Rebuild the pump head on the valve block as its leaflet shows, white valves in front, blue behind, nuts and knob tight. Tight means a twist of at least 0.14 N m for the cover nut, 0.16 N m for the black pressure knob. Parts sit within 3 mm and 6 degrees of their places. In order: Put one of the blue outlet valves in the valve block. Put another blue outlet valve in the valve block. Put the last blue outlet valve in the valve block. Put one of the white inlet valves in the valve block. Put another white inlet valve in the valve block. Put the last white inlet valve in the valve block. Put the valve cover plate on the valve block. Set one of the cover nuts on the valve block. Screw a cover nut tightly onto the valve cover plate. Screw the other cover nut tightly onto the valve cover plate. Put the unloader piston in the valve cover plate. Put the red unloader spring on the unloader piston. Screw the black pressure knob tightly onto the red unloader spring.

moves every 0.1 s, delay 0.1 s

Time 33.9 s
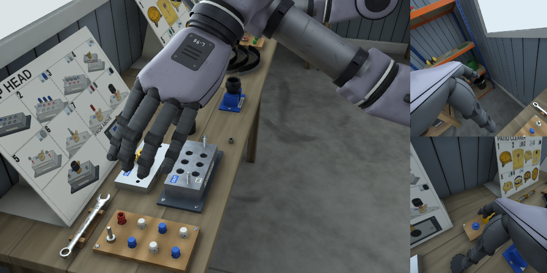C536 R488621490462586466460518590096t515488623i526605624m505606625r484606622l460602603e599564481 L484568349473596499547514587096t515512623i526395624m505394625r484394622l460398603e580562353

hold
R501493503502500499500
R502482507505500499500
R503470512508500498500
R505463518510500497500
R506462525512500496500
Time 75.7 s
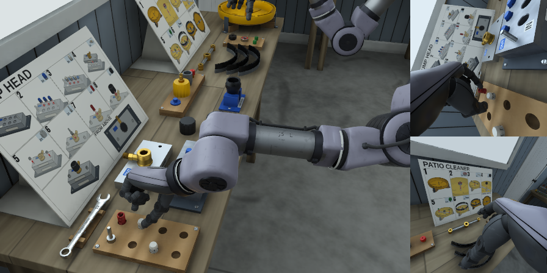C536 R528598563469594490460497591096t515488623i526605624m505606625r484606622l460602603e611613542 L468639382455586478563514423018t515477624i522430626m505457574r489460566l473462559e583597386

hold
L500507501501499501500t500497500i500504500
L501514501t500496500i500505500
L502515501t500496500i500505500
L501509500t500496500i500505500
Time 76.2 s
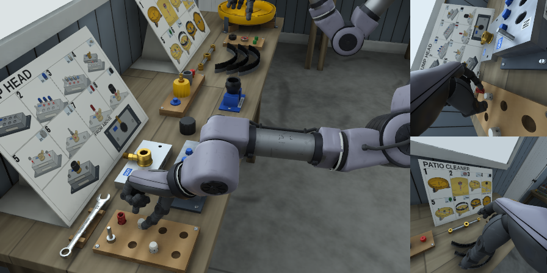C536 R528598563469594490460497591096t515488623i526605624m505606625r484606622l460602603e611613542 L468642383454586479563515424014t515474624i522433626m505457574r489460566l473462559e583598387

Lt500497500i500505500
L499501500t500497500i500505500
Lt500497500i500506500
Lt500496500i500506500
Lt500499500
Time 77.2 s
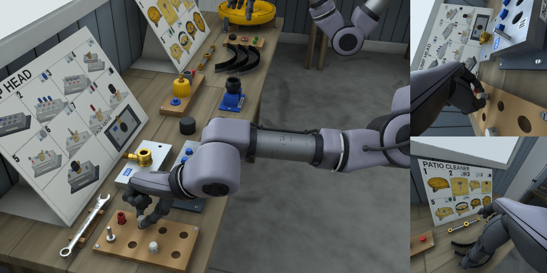C536 R528598563469594490460497591096t515488623i526605624m505606625r484606622l460602603e611613542 L468641383454586479563515424003t514468624i521444625m505457572r489460563l473462557e584598386

L508461512t503493499m500500497l500500498
L516466522i500507497m500500497r500500497l500500498
L524481532t502491498i499509497m500500497r500499497l500500498
L528492538t502489497i499511496m500500497l500499498
L529499540t502487496i499512495m500500497r500499498l500499498
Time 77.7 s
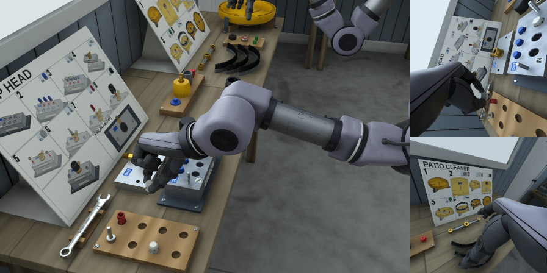C536 R528598563469594490460497591096t515488623i526605624m505606625r484606622l460602603e611613542 L476624393454586478563514424004t514469624i521443625m505457567r488459559l473462554e593597379

L530501542t503486495i499514494r500499498l500499498
L530501541t504484495i499515494m500499498
L529502540r500499499l500499499
L527507537r500499499
L524514534m500499499l500499499
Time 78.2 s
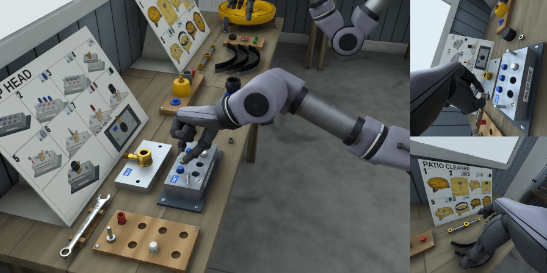C536 R528598563469594490460497591096t515488623i526605624m505606625r484606622l460602603e611613542 L490624413454586478563515424003t514468624i521444625m505456563r488458556l472461552e602605384

L516520522
L506521508
L500515500
hold
hold
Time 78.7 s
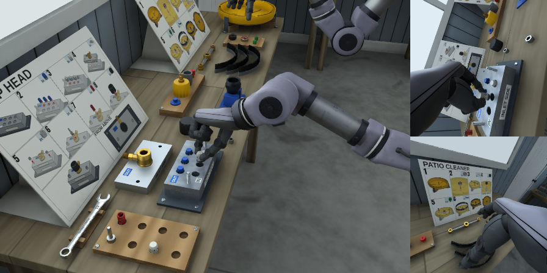C536 R528598563469594490460497591096t515488623i526605624m505606625r484606622l460602603e611613542 L497633422454586478563515424004t514468624i521444625m505455563r488457556l472460551e609614394

hold
L500503499502500499500
L500505499504500499500
L500507499
L500507500
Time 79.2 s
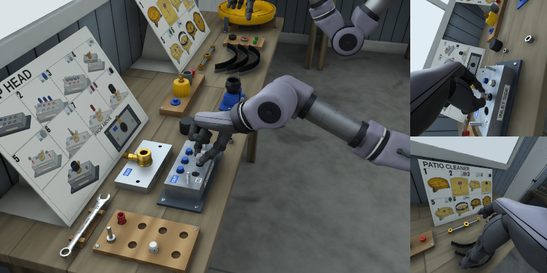C536 R528598563469594490460497591096t515488623i526605624m505606625r484606622l460602603e611613542 L497634422455587481563517425004t514468624i521444625m505455563r488457556l472460551e609613393

L500507501
L500506500
hold
L500501500
hold
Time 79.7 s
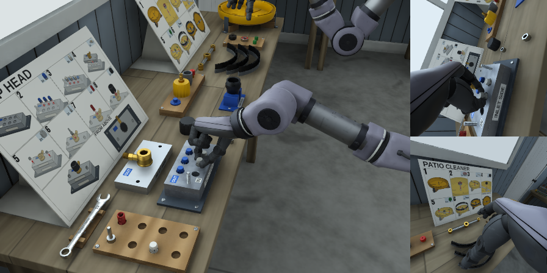C536 R528598563469594490460497591096t515488623i526605624m505606625r484606622l460602603e611613542 L497637422455587482563517425004t514468624i521444625m505455563r488457556l472460551e610614394

hold
Lt502492498i499508497
L500499500t500501500i500501500
Li500499500
hold
Lt501500500i500499500
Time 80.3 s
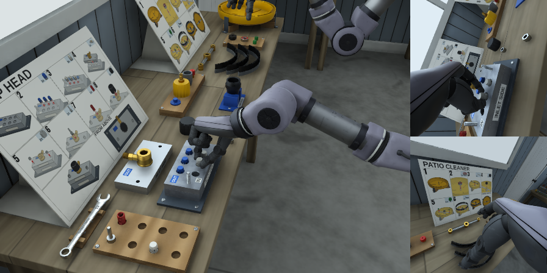C536 R528598563469594490460497591096t515488623i526605624m505606625r484606622l460602603e611613542 L497637422455587482563517425006t514470624i521442626m505455563r488457556l472460551e610614394

Lt500501500i500499500
L500499500t500505500i500495500m500500501r500500501
L500497500t501509500i501489500m500501505r500502505l500501504
L500485499t501507500m500501506r500501505l501503505
L498473495t501503500m500500506r500501505l501502506
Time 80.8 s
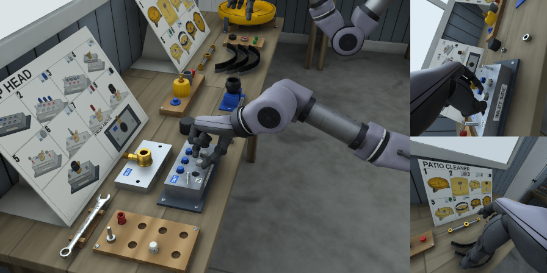C536 R528598563469594490460497591096t515488623i526605624m505606625r484606622l460602603e611613542 L497636422455587482563517425016t514476624i522434626m505456566r488459559l472461553e609614394

L491473479m500500506r500501505l500501505
L484480461t500499500m500501505r500501505
L480490449499500500500l500500502
L479499446m500500502
L478503446499501500500m500500501
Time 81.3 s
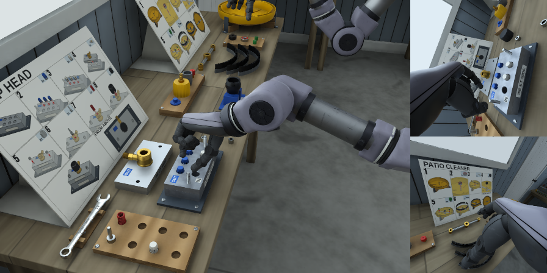C536 R528598563469594490460497591096t515488623i526605624m505606625r484606622l460602603e611613542 L490626405455587481563516424019t515477624i523430626m505457573r489460565l473462559e604601377

L478503445
L479503445499500500500
L479505447
L481513453499500500500
L484523459
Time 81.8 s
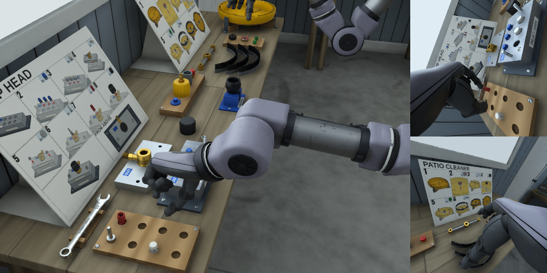C536 R528598563469594490460497591096t515488623i526605624m505606625r484606622l460602603e611613542 L478629374455587480563515424019t515477624i523430626m505456574r489460566l473462559e594587369

L491528477
L497527493
L500519500
hold
hold
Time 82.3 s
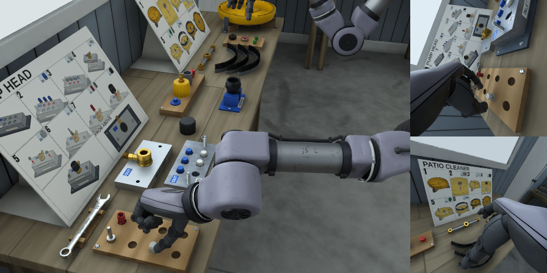C536 R528598563469594490460497591096t515488623i526605624m505606625r484606622l460602603e611613542 L476639368455587480563515424019t515477624i523430626m505456574r489460566l473462559e589590375

hold
L501507501499499500500t500499500i500502500
L501514501t500496500i499505500
L501514501i499505500
L500508500t500496500i499506500
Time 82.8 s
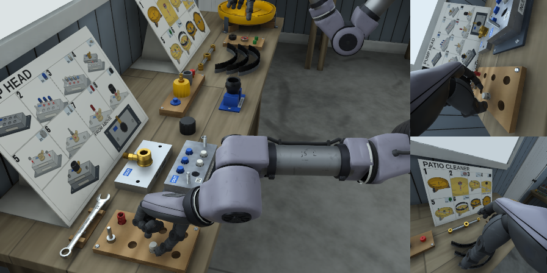C536 R528598563469594490460497591096t515488623i526605624m505606625r484606622l460602603e611613542 L476644368455587479563514424014t515474624i522434626m505456574r489460566l473462559e589592376

L499503500t500497500i499506500
Lt500497500i499506500
Lt500497500i499506499
Lt500496500i499506499
Lt500496500i499506500
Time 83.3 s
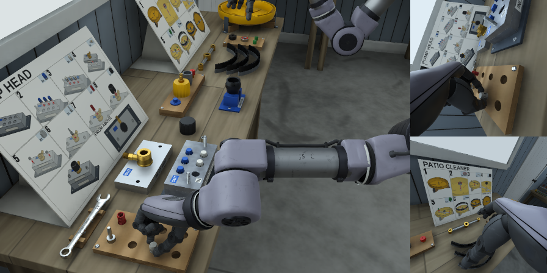C536 R528598563469594490460497591096t515488623i526605624m505606625r484606622l460602603e611613542 L476644368455587479563514424006t515470624i521442626m505456574r489460566l473462559e589593377

L501499500t501495499i500505498m500500499
L501492500t502489496i499511495m500500497r500500497l500500498
L500483499t502483494i499516492
L500471500i499515493m500500497r500500497l500500497
L501461503t503483495i499516493m500500497r500500497
